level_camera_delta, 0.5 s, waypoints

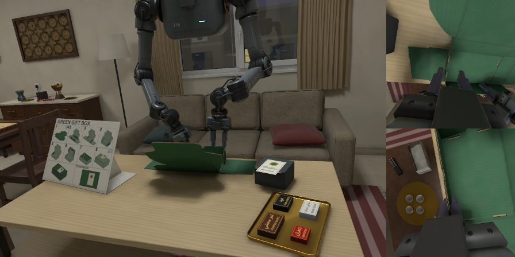R -59 517 1297, 41 91 -10, -32 3 -95, 7. L 69 422 1135, -9 100 1, -93 -9 36, 38. Base. Camera 545, -3 29 96, 99 10 0

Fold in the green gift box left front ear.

R500501499500500500493 L501495477504502495506 B500500500
